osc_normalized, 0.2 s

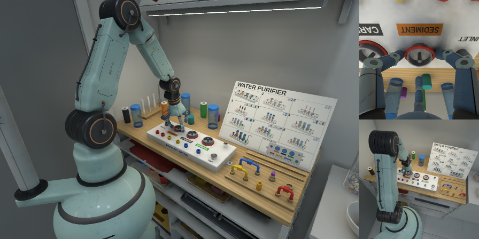R 311 -316 56, 14 -15 -98, 97 20 10, 71, tips 0 -41 148, 37 21 147, -40 23 147. Base. Camera -599 -226 591, 87 -9 -48, -13 -99 -5

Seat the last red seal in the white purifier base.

[0.000, 0.000, 0.000, 0.000, 0.000, 0.000, 0.02, 0.000, -0.011, -0.011, 0.000, 0.000, 0.000, 0.000, 0.000, 0.000, 0.000, 0.000, 0.000]
